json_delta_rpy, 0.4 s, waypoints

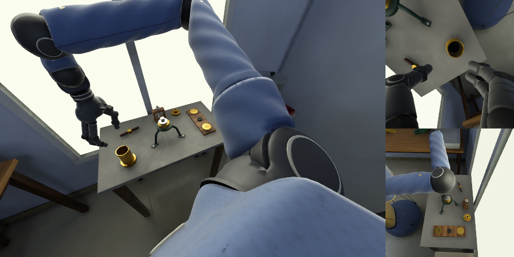R 640 -99 188, 0 0 -100, -50 87 0, 79, tips 0 -52 176, 15 50 178, -15 50 178. Base. Camera 111 -62 606, 47 -52 -71, -74 -67 0

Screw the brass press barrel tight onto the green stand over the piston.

{"arm": {"position": {"x": 0.7, "y": -0.7, "z": 0.0}, "rotation": {"roll": 0.1, "pitch": 0.0, "yaw": 0.0}, "thumb": {"thumb_x": 0.0, "thumb_y": -0.2, "thumb_z": 0.0}, "index": {"index_x": 0.0, "index_y": 0.4, "index_z": 0.0}, "middle": {"middle_x": 0.0, "middle_y": 0.4, "middle_z": 0.0}}, "base": {"forward": 14.4, "left": 65.9, "turn_left": 0.0}}
